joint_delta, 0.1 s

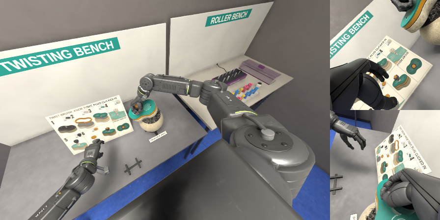R joints 62 39 -71 87 86 -65 -4, 517 -107 276, -35 3 -94, 61 76 -20, 0, tips 14 45 100, 17 52 103, 4 48 102, -10 57 99, -23 61 92. L joints 16 50 -59 116 -21 -42 69, 469 151 191, 43 -7 -90, -84 32 -43, 41, tips 12 -12 104, 20 -66 106, 5 -67 105, -8 -34 55, -18 -33 50. Torso joints 927. Base. Head -31 52. Camera 118 -36 790, 52 -32 -79, -52 -85 0

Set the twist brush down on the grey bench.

R470523486579453532563501t497522488i500493498m500494499r501495499l502498500 L502500500499502500499501i500500500m499500500r500500500l500500499 B500500500 E500500
